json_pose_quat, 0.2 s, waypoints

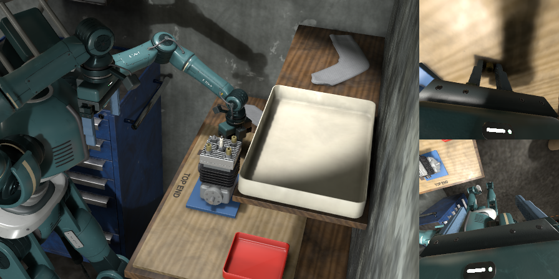R 311 -166 527, 0 0 -100, 0 -100 0, 110. L 464 474 24, 1 0 -100, 64 77 0, 28. Base. Camera 799 -1071 1240, -21 77 -60, 96 29 3
{"right": {"position": [0.311, -0.166, 0.527], "rotation": [0.000, -1.000, 0.000, 0.000], "gripper": 0.110}, "left": {"position": [0.464, 0.474, 0.024], "rotation": [0.004, 0.339, 0.941, -0.001], "gripper": 0.028}, "base": [0.000, 0.000, 0.000]}

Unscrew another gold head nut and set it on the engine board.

{"left": {"position": [0.465, 0.470, 0.063], "rotation": [0.004, 0.351, 0.936, -0.001]}}
